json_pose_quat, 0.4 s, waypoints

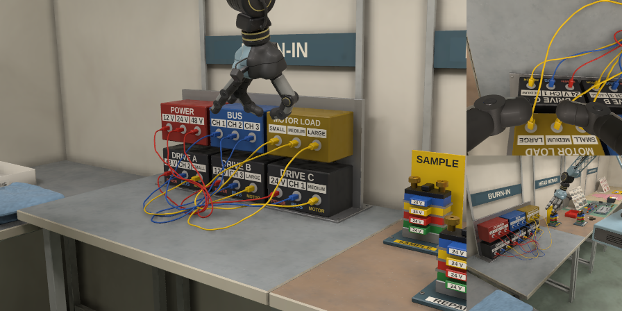R 787 -260 1143, 29 15 -95, -23 97 8, 22, tips 0 -23 158, 30 125 157, 0 21 160, -30 123 159. Camera -127 -1266 1330, 62 76 -20, 77 -63 -3
{"arm": {"position": [0.787, -0.260, 1.143], "rotation": [0.152, -0.110, 0.980, 0.060], "gripper": 0.022, "thumb": [0.000, -0.023, 0.158], "index": [0.030, 0.125, 0.157], "middle": [0.000, 0.021, 0.160], "ring": [-0.030, 0.123, 0.159]}}

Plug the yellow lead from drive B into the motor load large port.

{"done": true}
